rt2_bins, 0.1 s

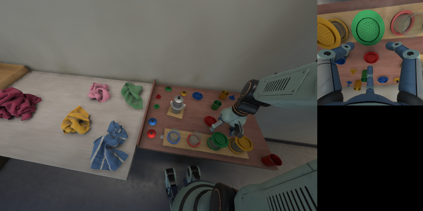R 254 -140 925, -1 0 -100, 76 65 0, 83, tips 0 -50 146, 43 25 147, -43 25 147. Base. Camera 51 203 1426, 60 -6 -80, -10 -100 0

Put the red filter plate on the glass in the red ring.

0 145 123 122 128 128 128 104 128 128 128 128 128 128 128 128 128 128 128 128
